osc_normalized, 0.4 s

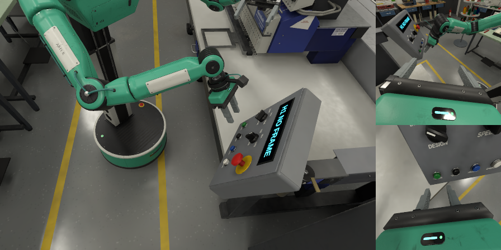R 782 -57 1141, 55 9 -83, 15 -99 -1, 43. L 643 218 1323, 14 -90 -41, -98 -8 -16, 110. Camera 922 -536 1728, -32 48 -82, 78 62 6

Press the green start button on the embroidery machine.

[-0.466, -0.087, 0.217, -0.002, -0.004, -0.002, -1.00, -0.013, -0.009, 0.004, 0.000, 0.000, -0.001, -1.00]
